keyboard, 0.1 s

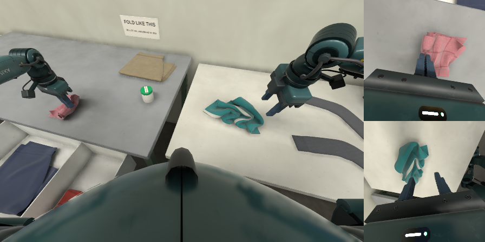R 282 328 322, 0 98 22, -1 22 -98, 50. L -492 440 434, 1 100 0, -94 1 33, 3. Base. Head 0 52. Camera 1330, 0 79 61, 100 0 0

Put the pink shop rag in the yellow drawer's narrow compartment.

L> a3 r12 s2 e1 x3
